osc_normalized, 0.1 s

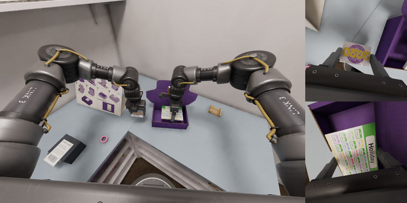R 538 -105 98, -1 -1 -100, 100 -5 -1, 106. L 517 123 104, 7 -1 -100, -8 -100 0, 77. Base. Head 3 48. Camera 128 6 656, 67 3 -74, 5 -100 0

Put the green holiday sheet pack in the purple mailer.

[0.012, 0.011, -0.134, 0.000, 0.000, 0.000, -0.75, 0.000, 0.000, 0.000, 0.000, 0.000, 0.000, -0.22, 0.000, 0.000, 0.000, 0.000, 0.000]
